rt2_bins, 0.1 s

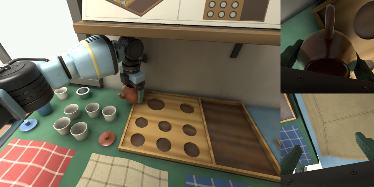R 383 -484 1026, 0 0 -100, 0 -100 0, 110. L 649 135 838, 1 -1 -100, -65 -76 0, 94. Base. Head 12 40. Camera 231 17 1205, 75 15 -64, 20 -98 0

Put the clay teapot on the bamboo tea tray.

0 128 128 128 128 128 128 0 128 125 128 128 128 142 50 128 128 128 128 128
